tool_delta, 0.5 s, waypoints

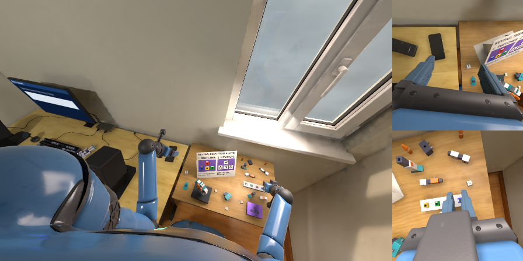R 460 875 290, 15 83 54, 96 0 -27, 18. L -159 672 423, 25 85 46, 88 1 -48, 94. Base. Camera 1711, 0 76 65, 100 0 0

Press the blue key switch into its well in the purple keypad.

R474500539499500501500 L500500500 B500500500
